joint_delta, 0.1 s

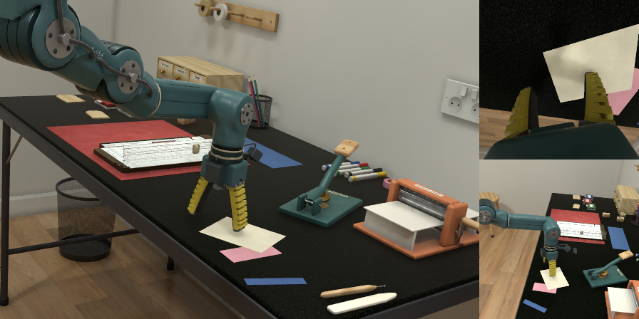R joints -20 7 46 28 2 -80 -4, 435 106 14, -1 3 -100, 40 -92 -3, 82. Torso joints 495. Base. Camera -316 -891 533, 59 75 -30, 80 -59 12

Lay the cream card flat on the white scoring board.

R505460530524500486495499
